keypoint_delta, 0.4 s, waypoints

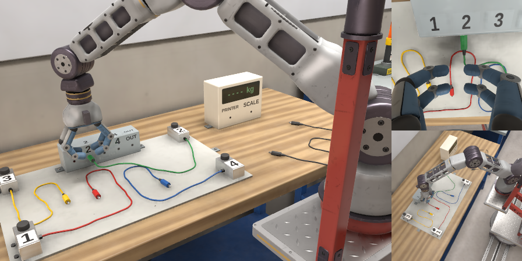R -297 440 870, 0 100 0, 86 0 52, 22, tips 18 -19 130, 18 19 130, -18 20 130, -18 -19 130. Camera 1398, -1 40 92, 100 3 0

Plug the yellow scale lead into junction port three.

R457522425497500497504500504t500500500i500500500m500500500r500500500
